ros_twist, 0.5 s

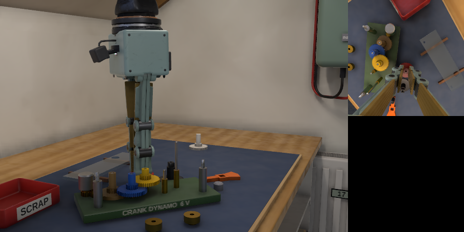R 945 -181 58, -2 1 -100, 75 -66 -2, 16. Camera 570 426 259, 44 -88 -16, -89 -45 0

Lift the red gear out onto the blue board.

twist: {linear: {x: 0.005, y: -0.002, z: -0.027}, angular: {x: 0.00, y: 0.00, z: 0.00}}
gripper: {position: 0.008}
